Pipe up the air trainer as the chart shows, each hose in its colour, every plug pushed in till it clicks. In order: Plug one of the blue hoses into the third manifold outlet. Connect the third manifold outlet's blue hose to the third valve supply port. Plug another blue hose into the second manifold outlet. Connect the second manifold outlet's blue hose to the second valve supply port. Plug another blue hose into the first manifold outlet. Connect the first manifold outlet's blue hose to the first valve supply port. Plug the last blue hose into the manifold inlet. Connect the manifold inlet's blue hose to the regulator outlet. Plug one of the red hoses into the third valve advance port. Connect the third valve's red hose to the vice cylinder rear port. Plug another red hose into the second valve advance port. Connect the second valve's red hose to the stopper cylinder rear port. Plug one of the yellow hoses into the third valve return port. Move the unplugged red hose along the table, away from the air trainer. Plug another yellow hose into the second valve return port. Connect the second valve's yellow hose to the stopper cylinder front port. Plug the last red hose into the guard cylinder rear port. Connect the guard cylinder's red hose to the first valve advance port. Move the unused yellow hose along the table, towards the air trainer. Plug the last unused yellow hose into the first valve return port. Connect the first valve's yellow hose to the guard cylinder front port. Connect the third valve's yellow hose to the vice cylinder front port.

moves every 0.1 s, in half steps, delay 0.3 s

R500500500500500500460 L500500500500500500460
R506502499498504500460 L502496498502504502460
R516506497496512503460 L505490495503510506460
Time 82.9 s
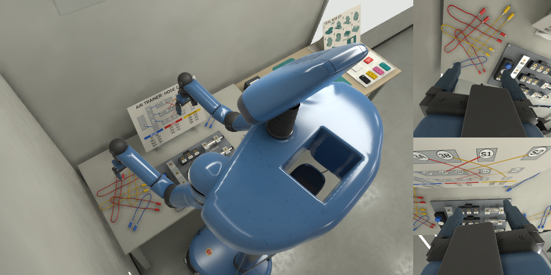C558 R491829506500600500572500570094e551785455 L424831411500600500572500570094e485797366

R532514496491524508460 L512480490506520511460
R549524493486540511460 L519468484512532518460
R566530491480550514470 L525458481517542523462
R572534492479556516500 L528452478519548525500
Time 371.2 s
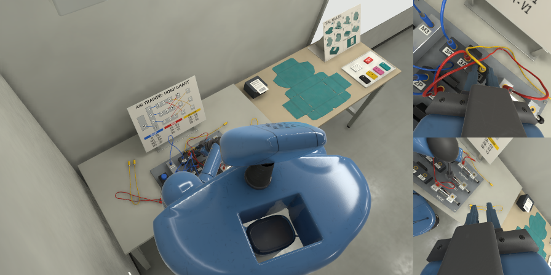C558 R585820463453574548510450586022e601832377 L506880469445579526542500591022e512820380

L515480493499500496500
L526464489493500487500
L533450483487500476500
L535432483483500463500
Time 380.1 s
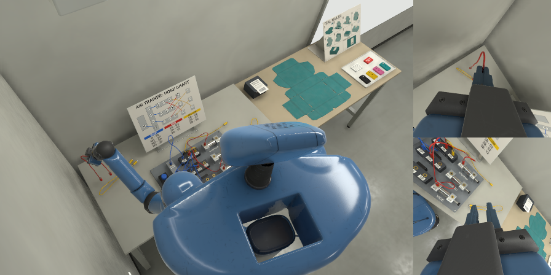C558 R585820463453574548510450586022e601832377 L380815421444579526517480596003e461819367

L497468505
L498480502503500504500
L500492500
L500498500
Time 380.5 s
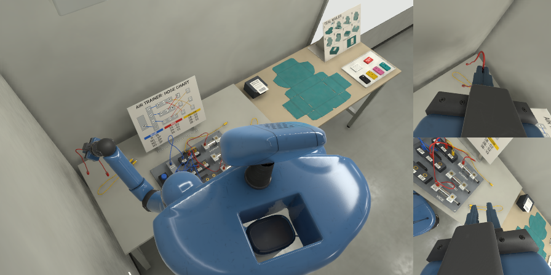C558 R585820463453574548510450586022e601832377 L379802422437571532519474595003e459818369

hold
hold
hold
hold
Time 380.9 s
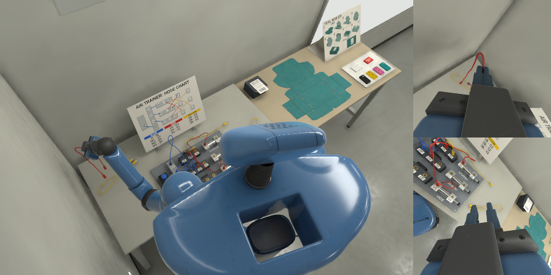C558 R585820463453574548510450586022e601832377 L378799423436569533519473594003e458817369

hold
hold
hold
hold
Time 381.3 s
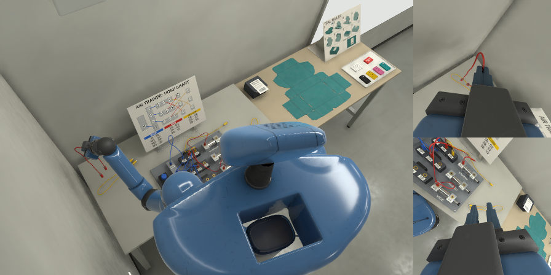C558 R585820463453574548510450586022e601832377 L378799423436569533519473594003e458817369

hold
hold
hold
hold
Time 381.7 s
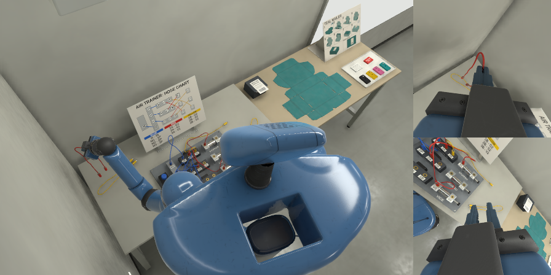C558 R585820463453574548510450586022e601832377 L378799423436569533519473594003e458817369

hold
hold
hold
hold
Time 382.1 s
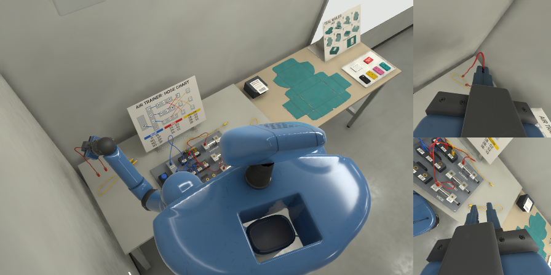C558 R585820463453574548510450586022e601832377 L378799423436569533519473594003e458817369

hold
hold
hold
hold
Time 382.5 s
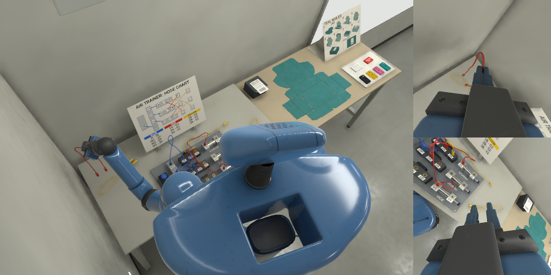C558 R585820463453574548510450586022e601832377 L378799423436569533519473594003e458817369

hold
hold
hold
hold
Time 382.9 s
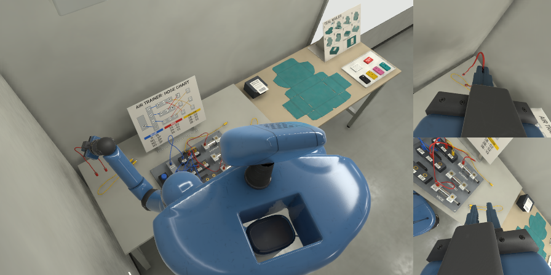C558 R585820463453574548510450586022e601832377 L378799423436569533519473594003e458817369

hold
hold
hold
hold
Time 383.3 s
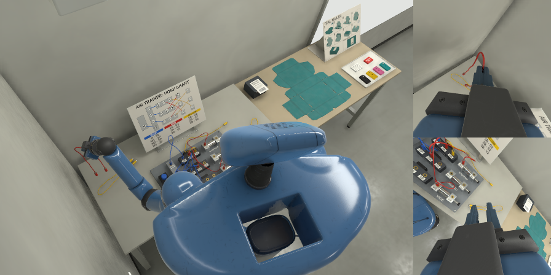C558 R585820463453574548510450586022e601832377 L378799423436569533519473594003e458817369

hold
hold
L508498498
L516498499
L530500498
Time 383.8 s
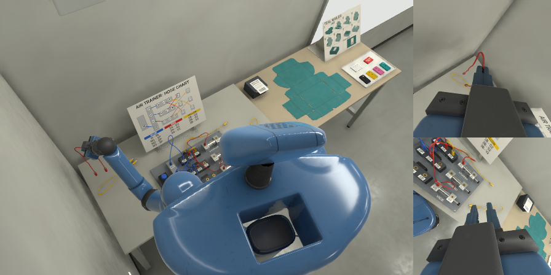C558 R585820463453574548510450586022e601832377 L378799423436569533519473594003e458817369

L543498500500504502500
L557498501501510504500
L569498501501514506500
L575500500501516506500
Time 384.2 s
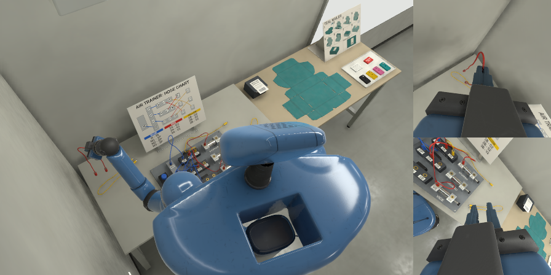C558 R585820463453574548510450586022e601832377 L383799422436569533520473594003e460818369

L578504501501516504500
L575512500498516502500
L573520500496514499500
L565532500493512497500
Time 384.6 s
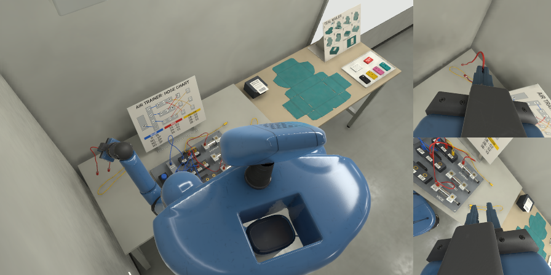C558 R585820463453574548510450586022e601832377 L398799422437566541531473591003e469823365

L555544498491512496500
L542558494489510494500
L529568492487508494500
L514574487484504493500
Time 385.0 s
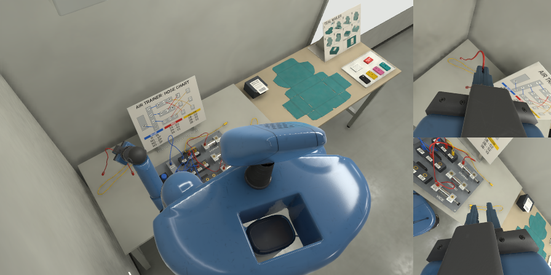C558 R585820463453574548510450586022e601832377 L414805422442568544540477589003e479827359

L504576479484502491500
L498576470484502489500
L497576462481500487500
L495574454481496487500
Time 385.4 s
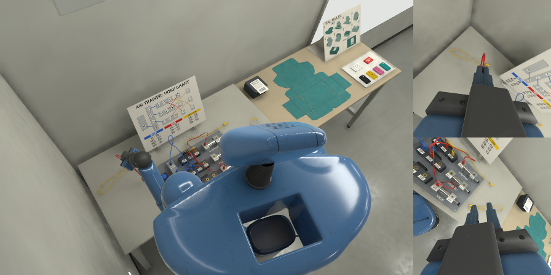C558 R585820463453574548510450586022e601832377 L419820420447575539543484589003e486830352

L496570446484494489500
L497568440484494489500
L498566435483494487500
L497562433483492487500
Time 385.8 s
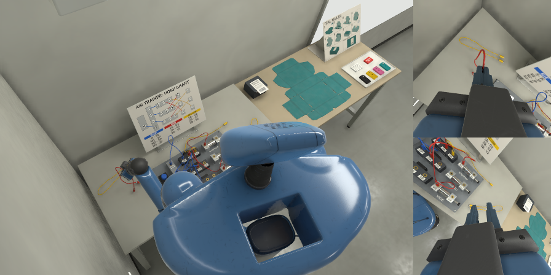C558 R585820463453574548510450586022e601832377 L418837411454584528541492591003e490831346

L497562431483490485500
L497564431485488485500
L497564431487488484500
L499564431488488482500
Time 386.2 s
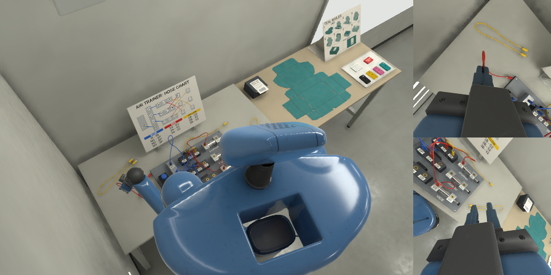C558 R585820463453574548510450586022e601832377 L417852397462591515536500593003e494832341

L501564431490488480500
L502564435492488477500
L500564439495486474500
L502562447499484474500
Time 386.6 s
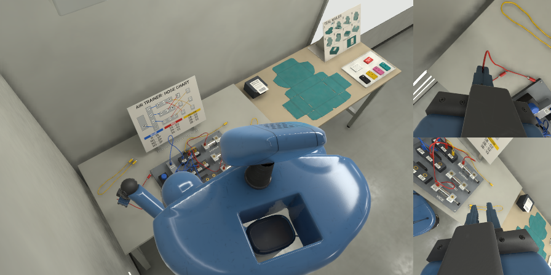C558 R585820463453574548510450586022e601832377 L417866381474597503528504596003e497832338

L503558455501484475500
L501552463503490483500
L500544469502494489500
L501536475
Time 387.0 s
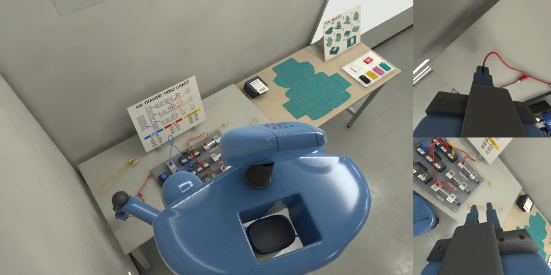C558 R585820463453574548510450586022e601832377 L417881368494600499518502598003e495832339

L501528484
L500518490
L499510496500500500527
L500504498
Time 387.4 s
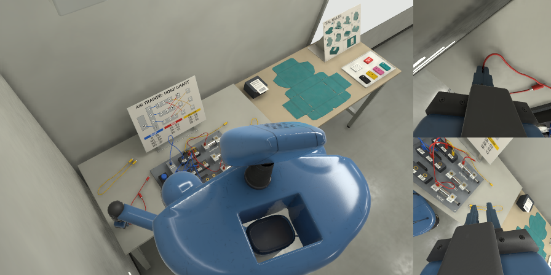C558 R585820463453574548510450586022e601832377 L417890362501600500514500599003e493832339

hold
hold
hold
hold
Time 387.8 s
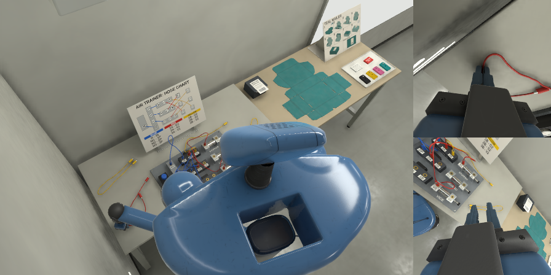C558 R585820463453574548510450586022e601832377 L417892361501600500514500599013e494832339

hold
hold
L500488500500500500492
L500476500
L500462502
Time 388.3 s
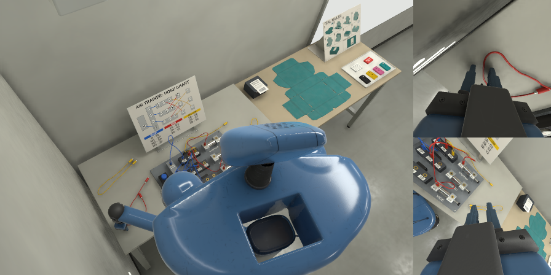C558 R585820463453574548510450586022e601832377 L417892361501600500514500599030e494832339

L500452508500498498500
L500454531503490493500
L500462555506482487500
L498468586508474478500
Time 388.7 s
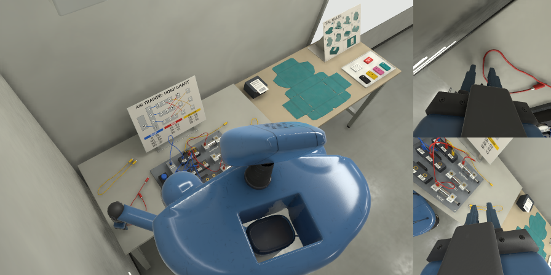C558 R585820463453574548510450586022e601832377 L417887361501600500514500599025e494832339

L497470611509468474500
L497468621511464471500
L499468624512464469500
L500466626512462469500
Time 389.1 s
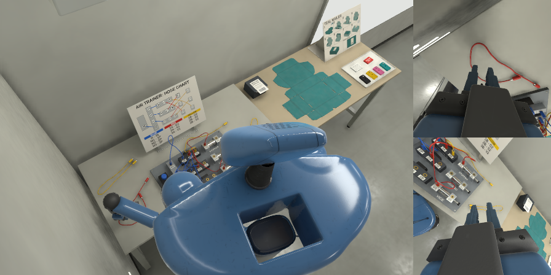C558 R585820463453574548510450586022e601832377 L418878373510599505500495600022e486831343

L498466627513462471500
L496466627513462471500
L496466629512462469500
L494466629513462471500
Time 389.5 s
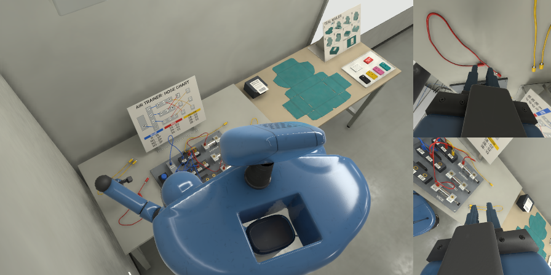C558 R585820463453574548510450586022e600832377 L417871400529594517472491595022e470826353

L494466627513462471500
L494466617513464473500
L493470603512468477500
L496480574507476482500
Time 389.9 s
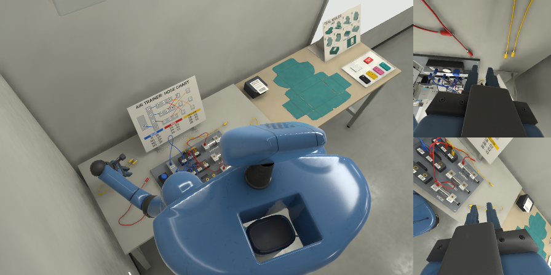C558 R585820463453574548510450586022e601832377 L417864429542584535444493583022e459819364

L497488545504484489500
L498494521
hold
hold
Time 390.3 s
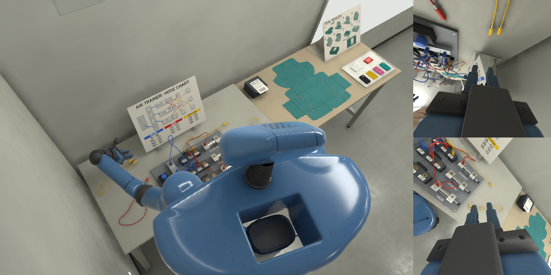C558 R585820463453574548510450586022e601832377 L416858451546573550427500568022e452812373

L498500500502498500500
hold
L500500498
hold
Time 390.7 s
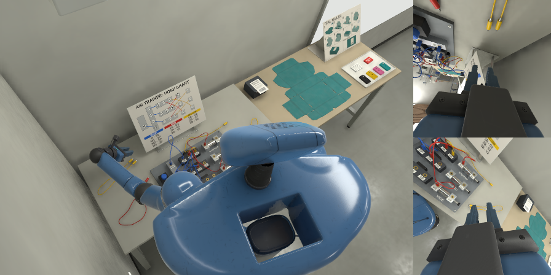C558 R585820463453574548510450586022e601832377 L416857453546572552424501565022e452811374

hold
L500500500
R500508500e500508500 L500508500e500508500
R500524500e500524500 L500524500e500524500
R500540500e500538498 L500540500e500538500
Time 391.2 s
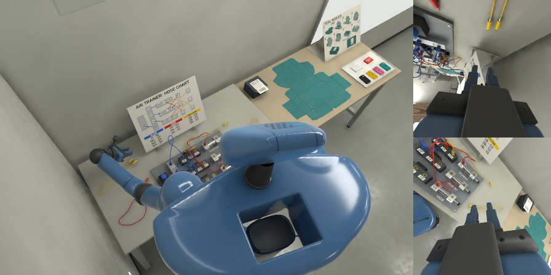C558 R585820463453574548510450586022e601832377 L415857453546572553424501565022e452811373

R500548500e499542494 L500548500e500542500
R500548500e499542494 L500548500e500540500
R500542500e500540498 L500542500e500540500
R500540500e500540500 L500538500e500540500
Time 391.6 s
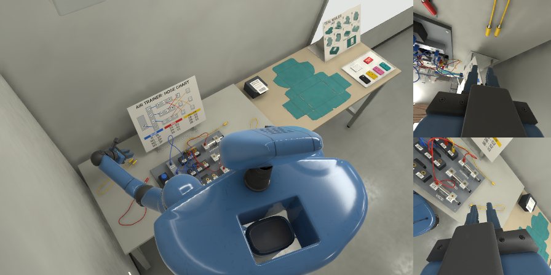C558 R585827463453574548510450586022e600836377 L415864453546572553424501565022e452816373

R502540500e500540500 L500538500e500540500
R502534498e501540506 L500532500e500540500
R500518498e502532512 L500518500e500532500
hold
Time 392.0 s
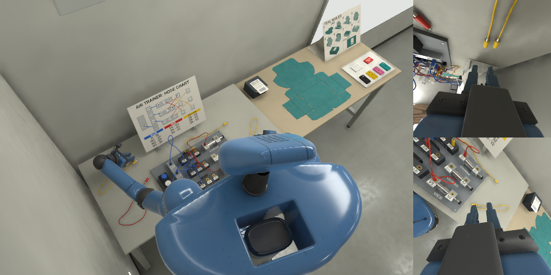C558 R585837463453574548510450586022e600845376 L415874453546572553424501565022e452825374

hold
hold
hold
L500500500500500500511
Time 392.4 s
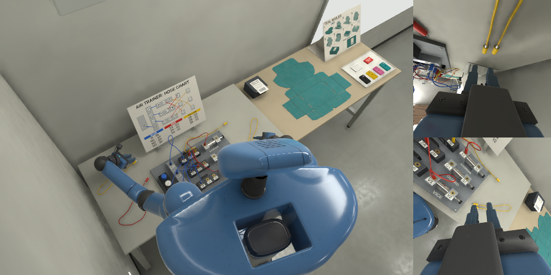C558 R585840463453574548510450586022e601852378 L415877454546572553424501565022e452832373

L500500500
hold
L500508498
L502518498
L502528500
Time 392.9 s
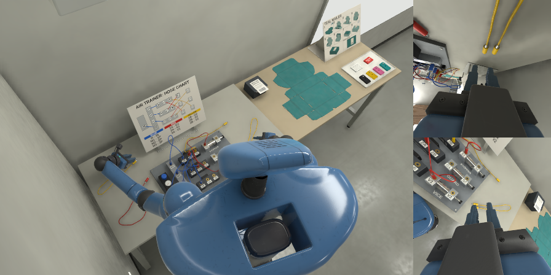C558 R585840463453574548510450586022e601852377 L415877453546572553424501565022e452831373

L500534500
L500526500
L500516500
hold
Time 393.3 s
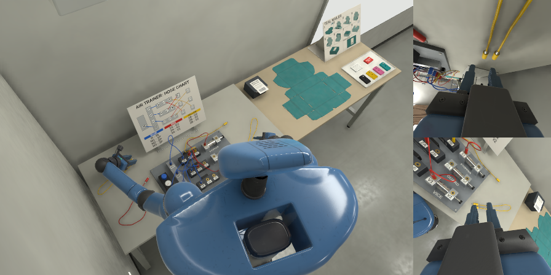C558 R585840462453574548510450586022e601852377 L416882453546571553424501565033e452831374

hold
hold
hold
hold
L500502500504500497491
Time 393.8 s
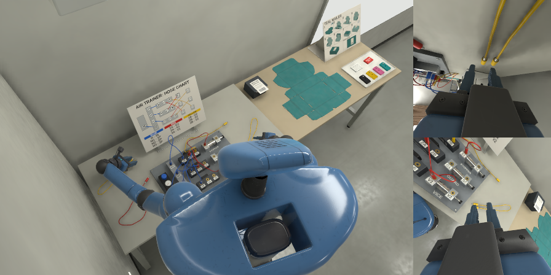C558 R585840463453574548510450586022e601852377 L416885453546572553424501565033e451831374

L500504500507498495500
L502506500511498492500
L502508500512498490500
L502508500512498490500
L502508500507498495500
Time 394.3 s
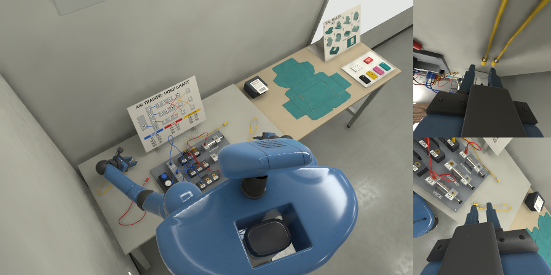C558 R585840463453574548510450586022e601852377 L416885453547569555424501565033e451831374

L500510500
L502510498
L500510498500500500500
L500512500
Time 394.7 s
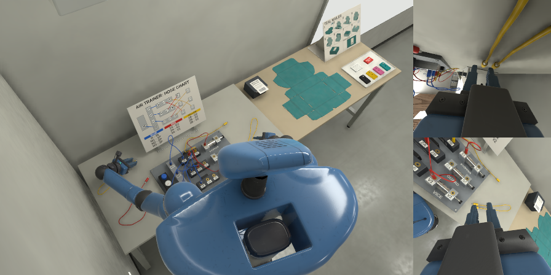C558 R585840463453574548510450586022e601852377 L416887453550562561423501564024e449830373

L500510500
hold
L500502500
L500502500500500500476
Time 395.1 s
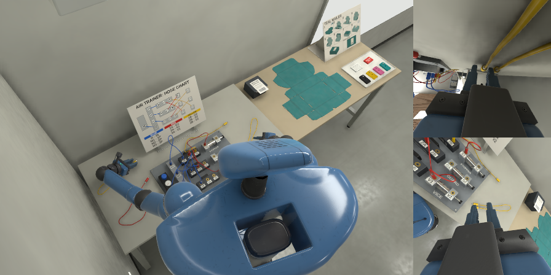C558 R585840463453574548510450586022e601852377 L416890453550561561423501564024e448829373

hold
hold
hold
hold
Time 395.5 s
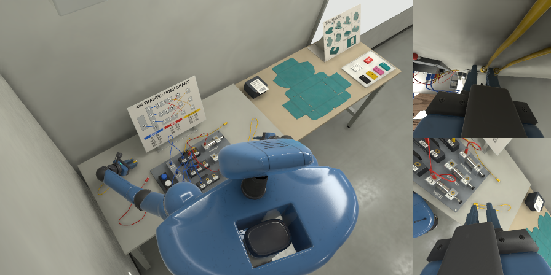C558 R585840462453574548510450586022e601852377 L416890453550561561423500564024e448829373

hold
hold
hold
L502494498
L501484496
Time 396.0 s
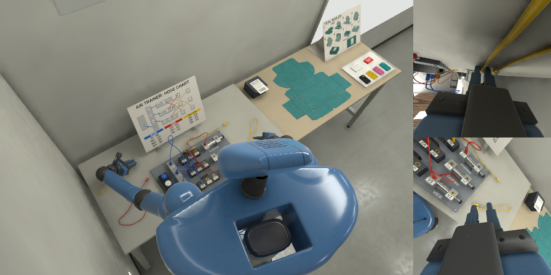C558 R585840463453574548510450586022e601852377 L416890453550561561423500563011e448829373

L497462496
L495440495502500500500
L494416491513504504500
L494394491526506507500
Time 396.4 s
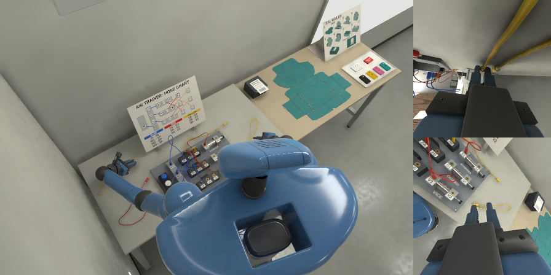C558 R585841463453574548510450586022e601852377 L416888453550561561423501563011e449830373

L494378491529508515500
L493370493531508525500
L493366493533506532500
L495364493531502537500
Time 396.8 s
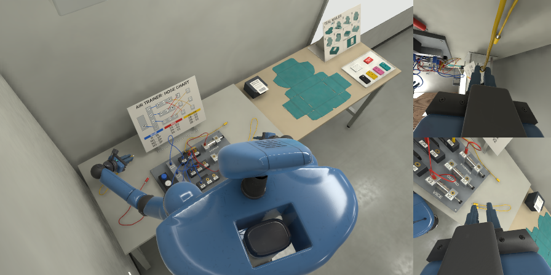C558 R585840463453574548510450586022e601852377 L414868451549556567425489565011e452834368

L495364495528500539500
L495364495526500540500
L495362495526500538500
L497362494526500538500
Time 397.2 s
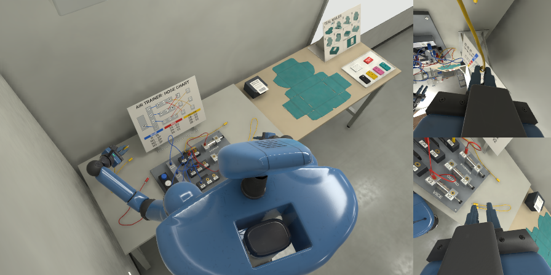C558 R585840463453574548510450586022e601852377 L413838449537551578434456561011e455837365

L499364494523500536500
L501366494521498537500
L502368491521498535500
L504372491521500533500
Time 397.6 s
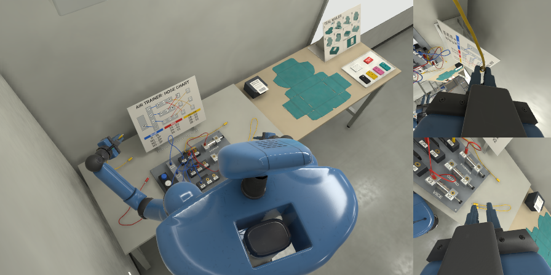C558 R585840463453574548510450586022e601852377 L412808448522544587451428549011e452835365

L508376490520500531500
L510382488518498529500
L512386488517498527500
L514388487517500527500
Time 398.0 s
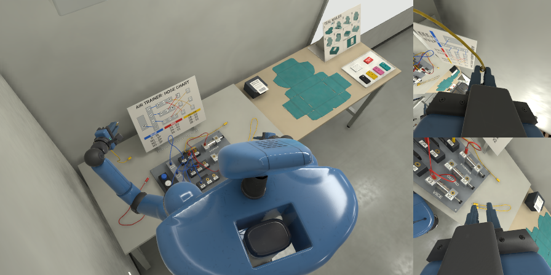C558 R585840463453574548510450586022e601852377 L413780446511535593472411537011e444828369

L515388485517500527500
L517388484515500528500
L521388484515500528500
L523390483517498527500
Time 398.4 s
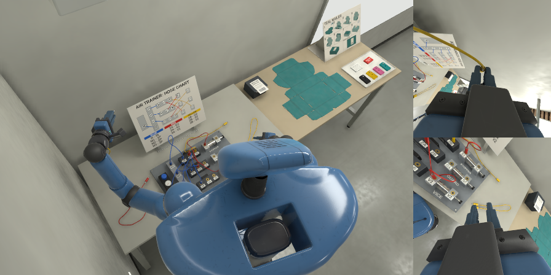C558 R585840463453574548510450586022e601852377 L416754443504524597491403524011e436818373

L521404484515498524500
L518422486510500519500
L512446490506500511500
L507466493
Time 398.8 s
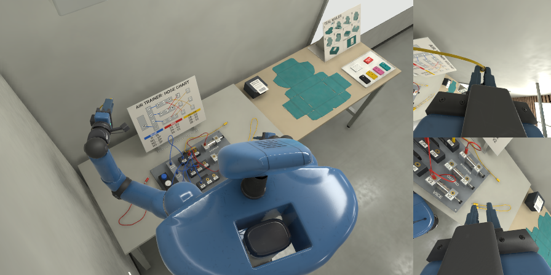C558 R585840463453574548510450586022e601852377 L420730439499512599512401512011e427804377

L504484497502500502500
hold
L500500500
hold
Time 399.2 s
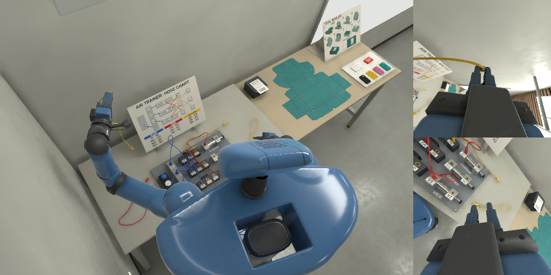C558 R585840463453574548510450586022e601852377 L423719437498509600518402509011e423795379

hold
hold
hold
hold
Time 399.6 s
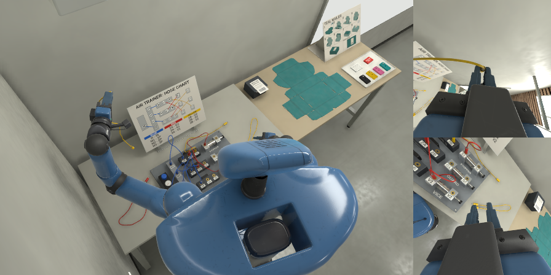C558 R585840463453574548510450586022e601852377 L423719438498508600519402508011e423795379

hold
hold
hold
hold
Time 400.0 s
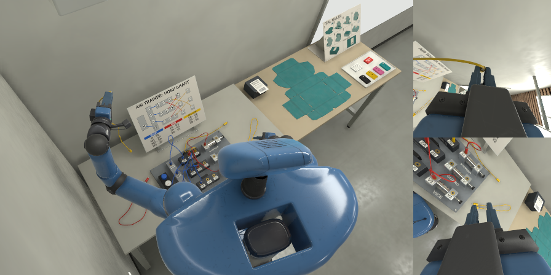C558 R585840463453574548510450586022e601852377 L423720438498508600519402508011e423795379

hold
hold
hold
hold
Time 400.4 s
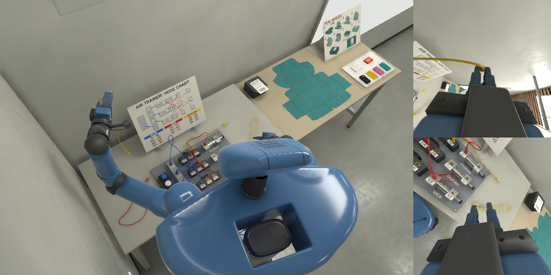C558 R585840463453574548510450586022e601852377 L423720438498508600519402508011e423795379

hold
hold
hold
hold
